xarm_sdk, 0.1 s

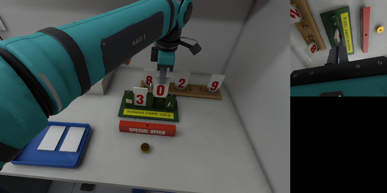R 551 -166 159, 0 0 -100, -99 -17 0, 5. Camera 102 -206 497, 71 15 -69, 25 -97 4
arm.set_servo_cartesian([550.9, -166.5, 159.4, -180.0, 0.1, -80.3])
arm.set_gripper_position(37)

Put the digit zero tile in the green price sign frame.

arm.set_servo_cartesian([550.7, -166.4, 125.2, -180.0, 0.1, -80.6])
arm.set_gripper_position(0)
